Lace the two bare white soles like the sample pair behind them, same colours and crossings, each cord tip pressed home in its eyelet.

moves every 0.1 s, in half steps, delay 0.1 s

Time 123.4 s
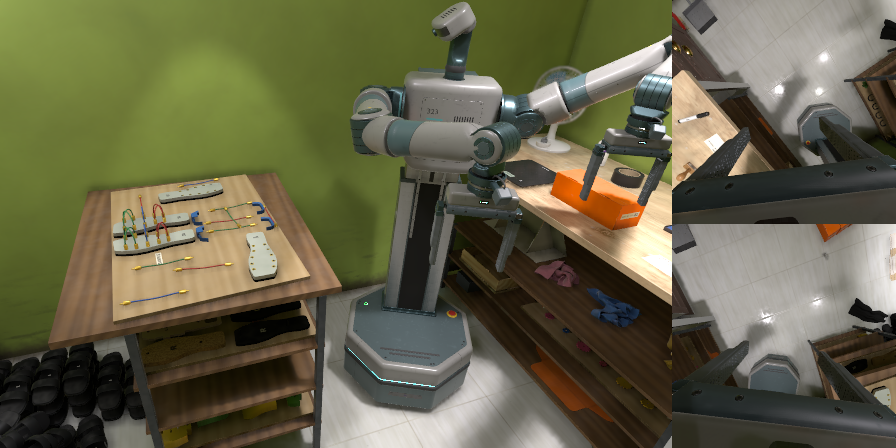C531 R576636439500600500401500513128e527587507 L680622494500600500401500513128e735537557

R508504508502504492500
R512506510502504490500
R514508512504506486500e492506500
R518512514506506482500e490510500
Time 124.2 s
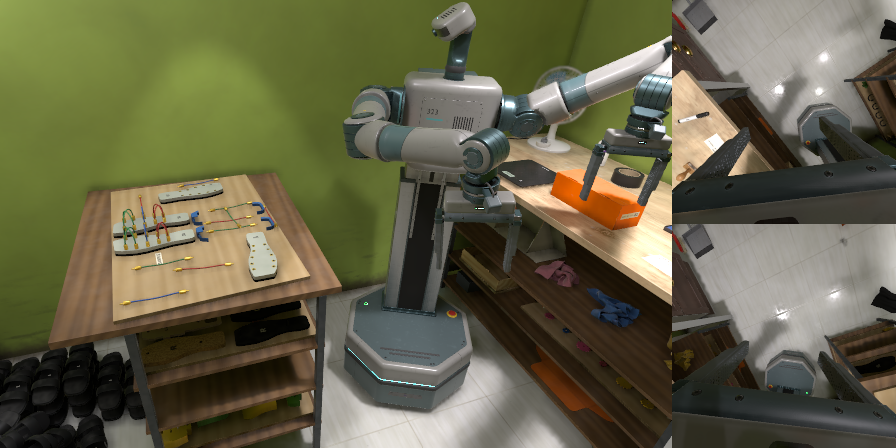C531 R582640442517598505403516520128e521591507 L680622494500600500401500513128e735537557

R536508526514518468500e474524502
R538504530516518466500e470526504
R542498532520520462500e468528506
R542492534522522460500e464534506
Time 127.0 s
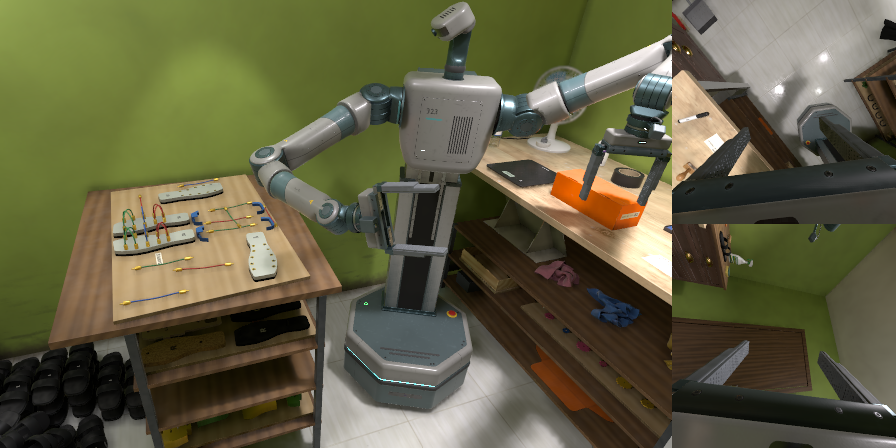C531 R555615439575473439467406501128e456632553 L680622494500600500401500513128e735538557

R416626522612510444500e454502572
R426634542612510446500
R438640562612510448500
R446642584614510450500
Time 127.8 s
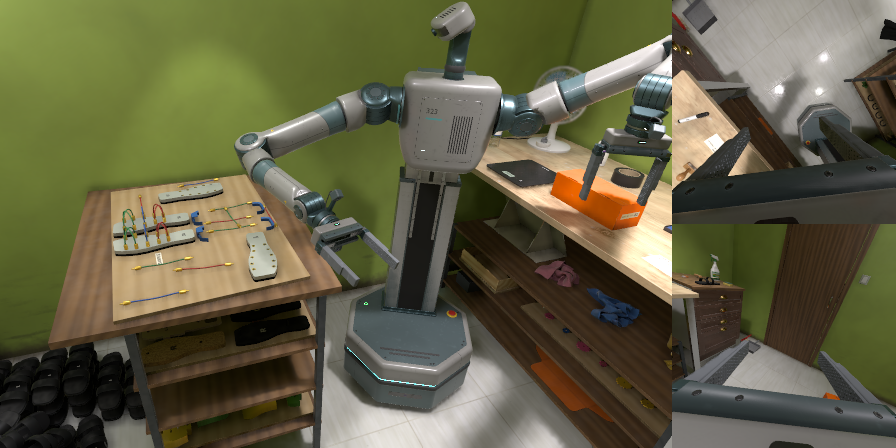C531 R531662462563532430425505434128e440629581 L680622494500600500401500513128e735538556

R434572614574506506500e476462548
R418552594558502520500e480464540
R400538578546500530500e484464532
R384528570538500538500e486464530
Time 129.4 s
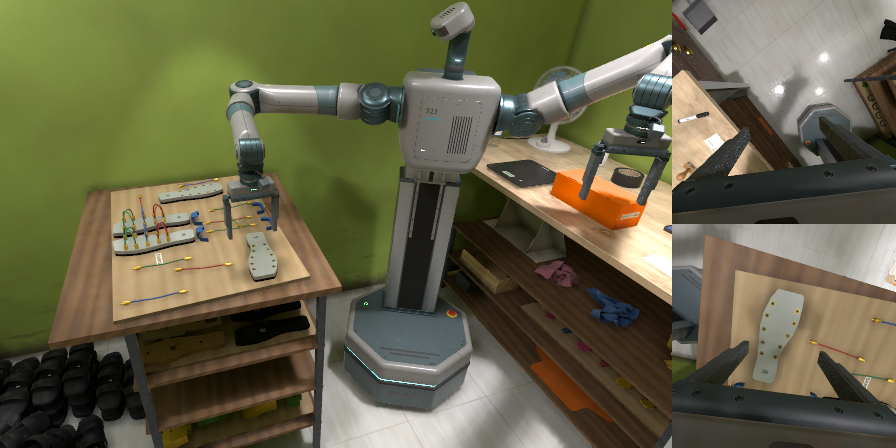C531 R440682544493600507410496456128e431597623 L679622494500600500401500513128e735537556

R416476638534498522500
R428474630532498518500
R440474622532500514500
R450472614530500512500
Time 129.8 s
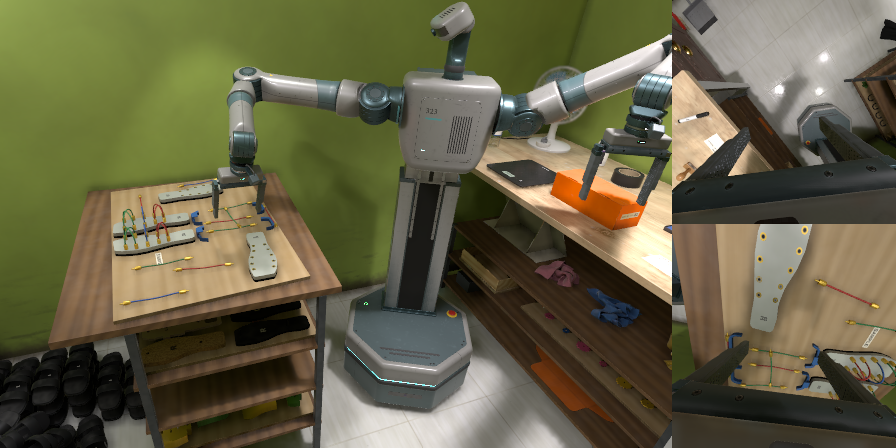C531 R426678568481594527411495455128e433589632 L679622494500600500401500513128e735537556

R458472604528500510500
R466472594524498508500
R472474584522498506500
R478476574518500506500
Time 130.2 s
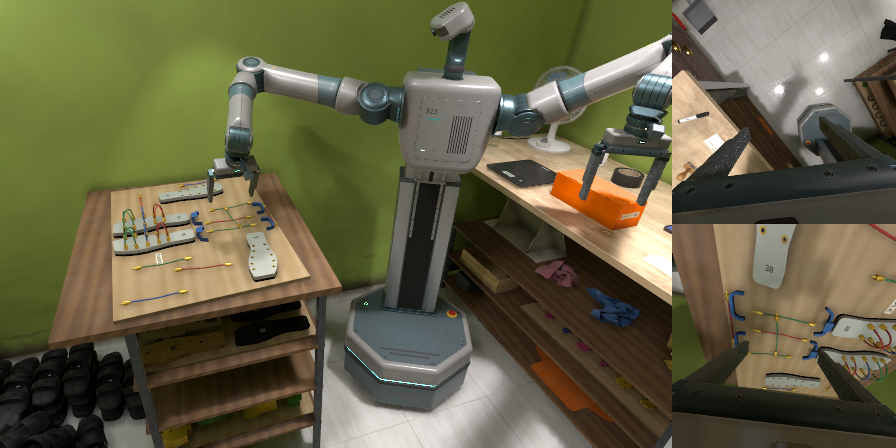C531 R418674586476588541411497454128e435583638 L679622494500600500401500513128e735537556

R484478562516500504500
R486480552514500504500
R490484540512500502500
R494488530508500502500
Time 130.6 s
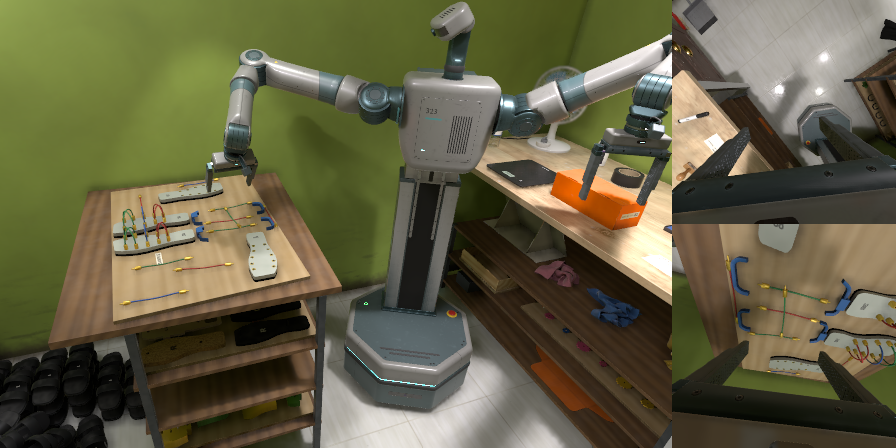C531 R415671596473583549412499453128e436579641 L679622494500600500401500513128e735537556

R496492520
R500494512502500502500
hold
hold
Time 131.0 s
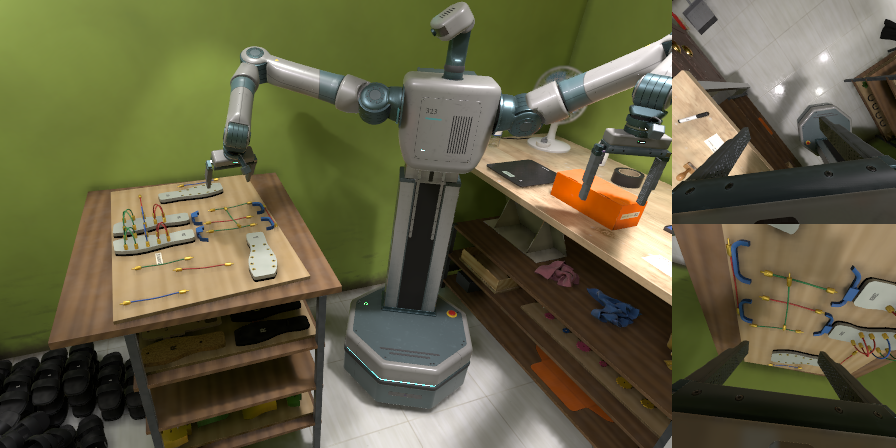C531 R414670600473581552412500453128e437578642 L679622494500600500401500513128e735537556

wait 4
R502496502
hold
hold
hold
R500518508506500502460
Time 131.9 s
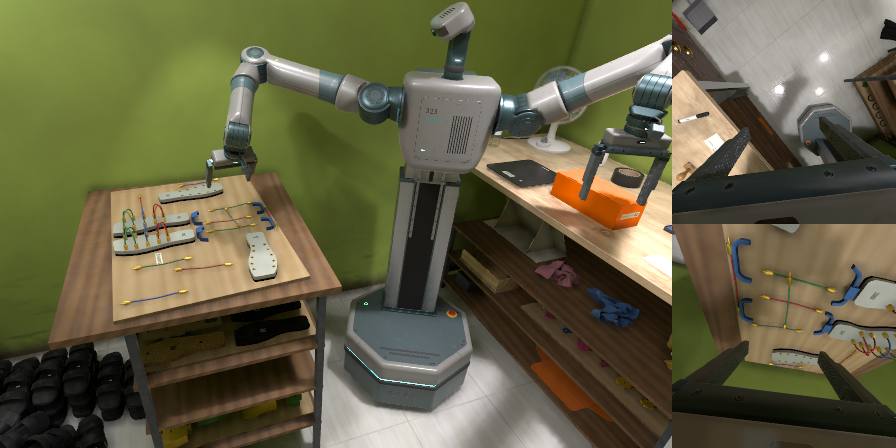C531 R414669600473581552412500453128e437578642 L679622494500600500401500513128e735537556

R498540512514500506460
R498566512522500512460
R498578508528500516460
R500582506530500516460
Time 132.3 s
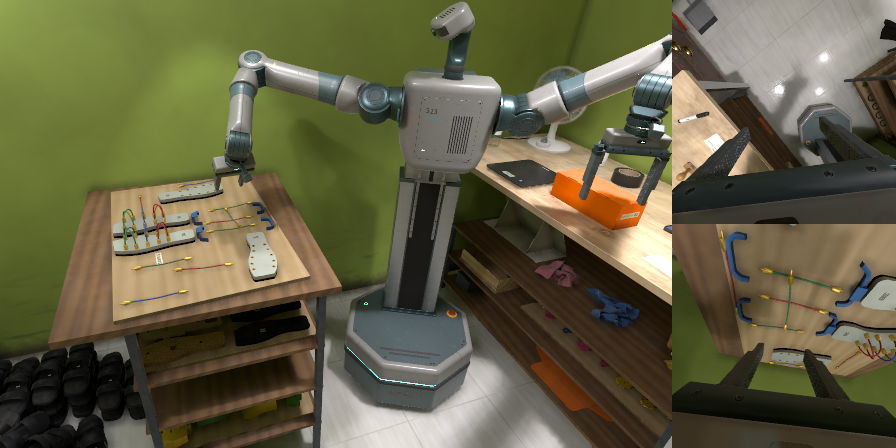C531 R414677601469575559411500453053e434586633 L679622494500600500401500513128e735537556

R500580504530500516471
R500572504526500514500
R502560504520500512500
R502538502
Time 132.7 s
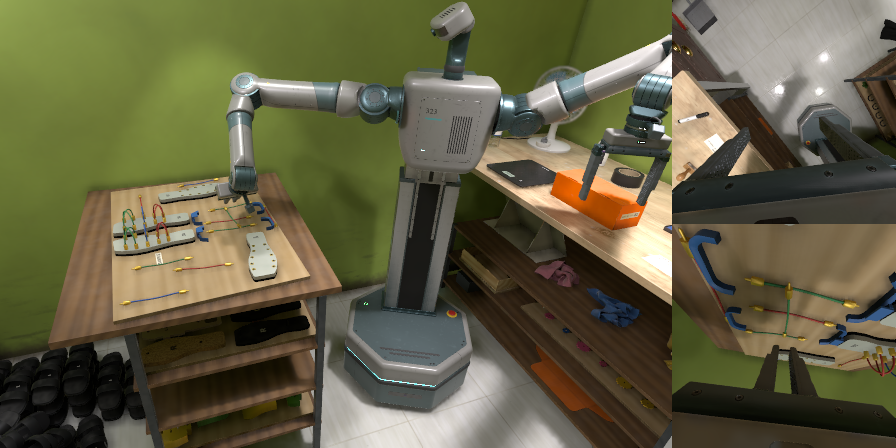C531 R414691602464561571411501454019e431602621 L679622494500600500401500513128e735537556

hold
hold
hold
R490514524
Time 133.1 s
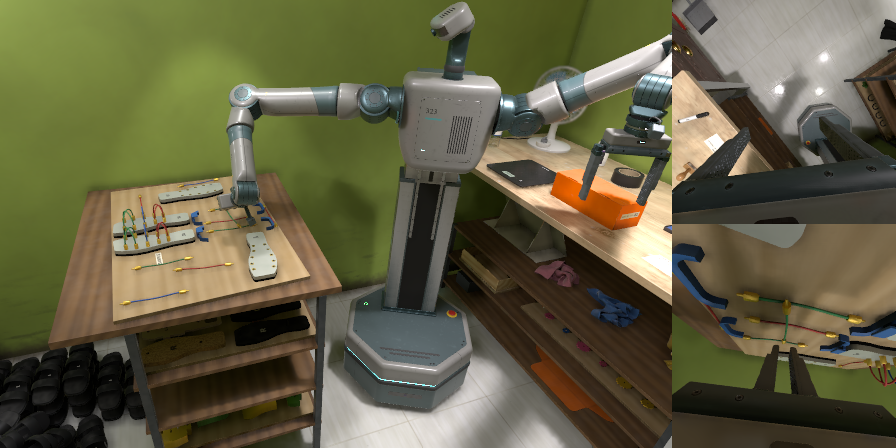C531 R414695602462557573411500454019e431604620 L679622494500600500401500513128e735537556

R478532544
R470544558
R472542558
R478532548
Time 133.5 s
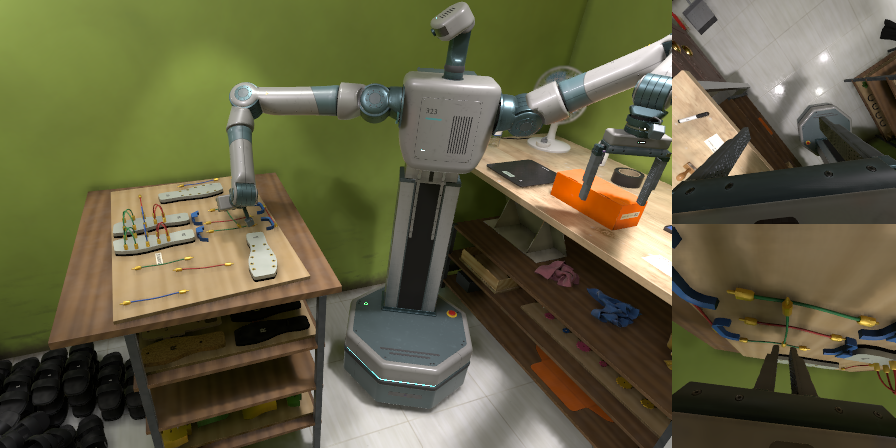C531 R410701609462557573411500454019e431603621 L679622494500600500401500513128e735537556

R484522534
R492512518
hold
hold
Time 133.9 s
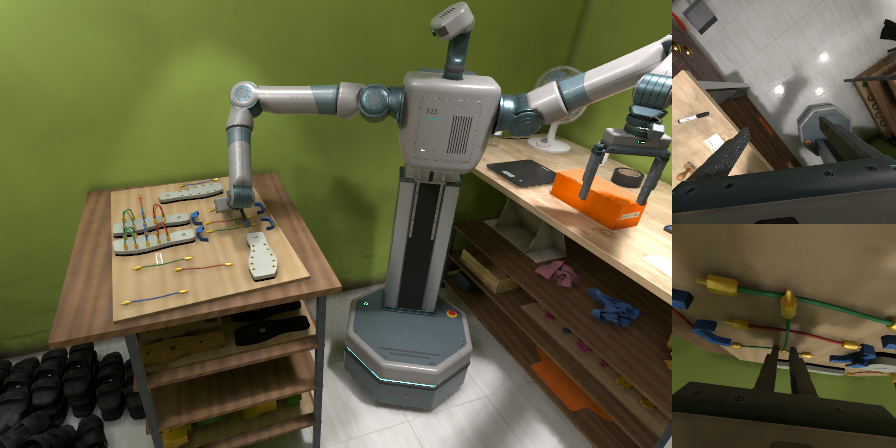C531 R407705614462557573411500454019e431603622 L679622494500600500401500513128e735537556

R502498502
R502498502500500500481
hold
hold
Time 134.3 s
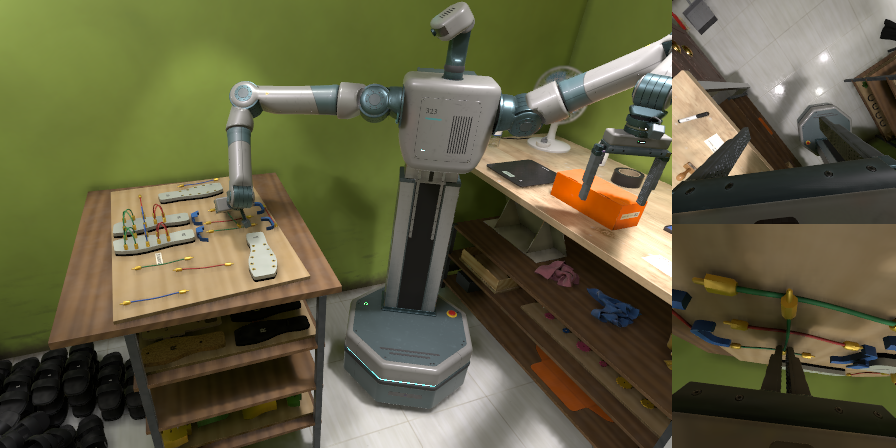C531 R407705614462557573411500454003e431603622 L679622494500600500401500513128e735537556

hold
hold
hold
R502472502498500498500
R502446502492500496500
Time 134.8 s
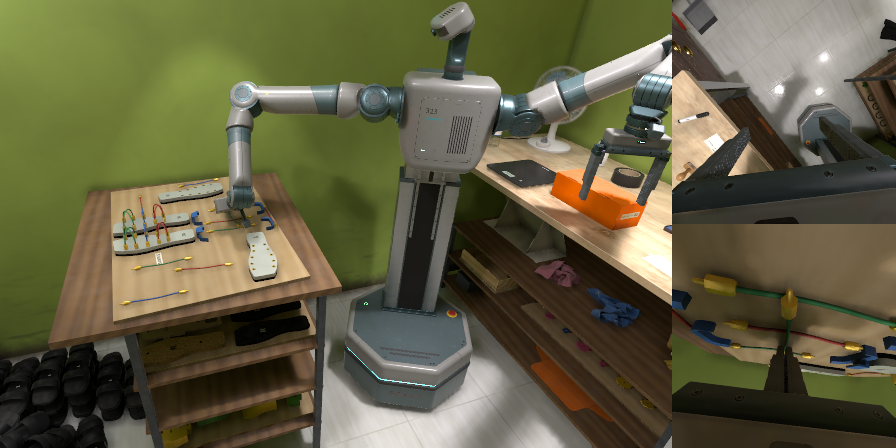C531 R407705614462557573411500454003e431602623 L679622494500600500401500513128e735537556

R502420500482500492500e508416556
R504410500472500486500
R506406500464496482500
R506406500460492482500
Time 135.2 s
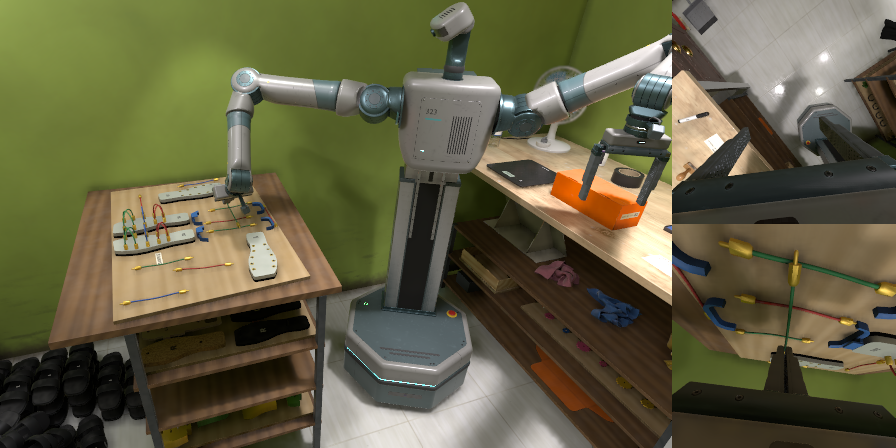C531 R407692614466568565412500453003e434585634 L679622494500600500401500513128e735538556

R508412498460484486500
R510420496462476490500
R512430494466470492500e562412598
R512438494468468492500e564432596
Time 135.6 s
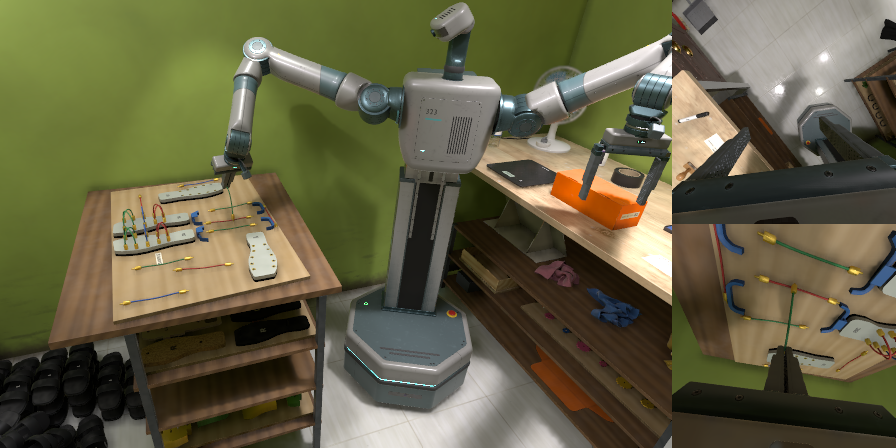C531 R408677613466583543417495444003e444565651 L679622494500600500401500513128e735538556

R512442494468466492500e568444592
R512446492468466492500
R514446488468466490500
R516448484470466488500
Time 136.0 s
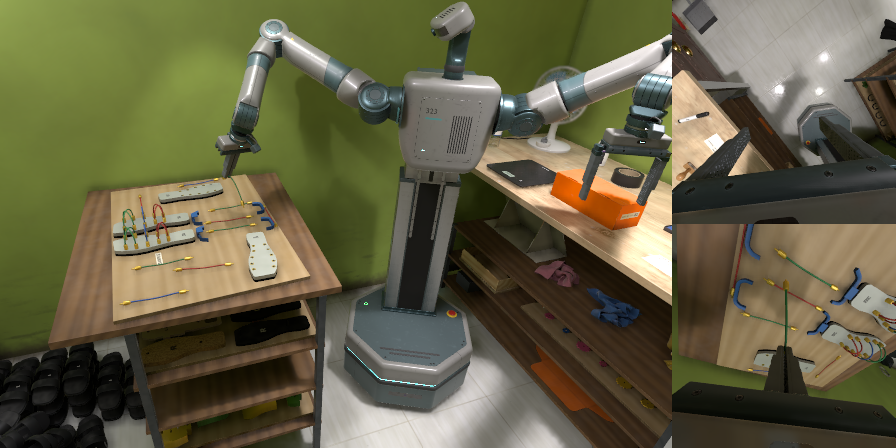C531 R410667611464591519430487430003e456556667 L679622494500600500401500513128e735537556

R518452476470464484500
R522460470472464482500
R524472464472466480500
R526482460474466478500e520530542
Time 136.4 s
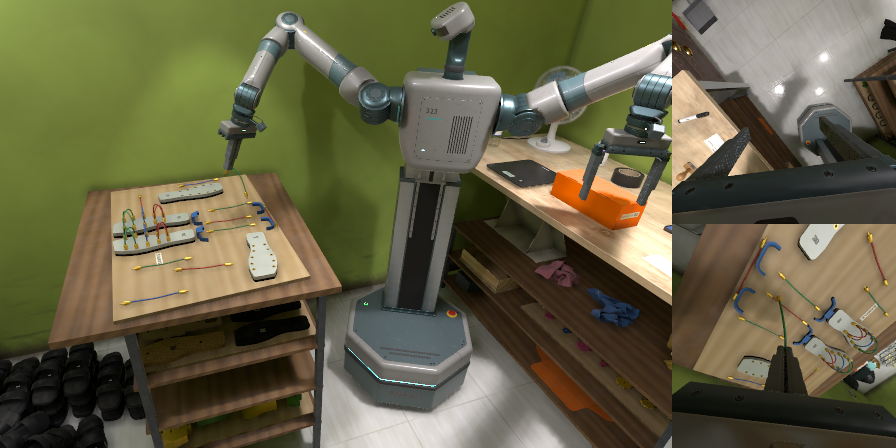C531 R414659607471596496444480420003e465554678 L680622494500600500401500513128e735537556

R528490456476466476500e506546536
R530494456478466474500
R532498450480464476500
R536498446482462480500
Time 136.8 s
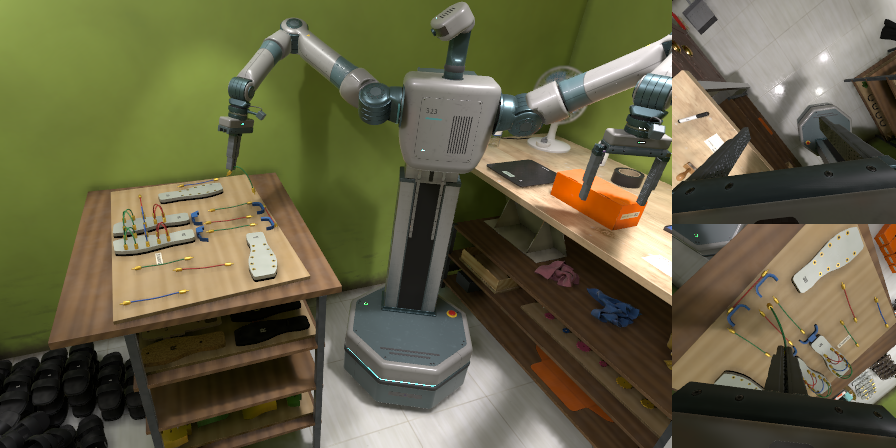C531 R418658599488597478458475413003e465562683 L679622494500600500401500513128e735537556

R540498440484458486500
R542498438484456492500
R544498436484456494500
R544498434484456494500
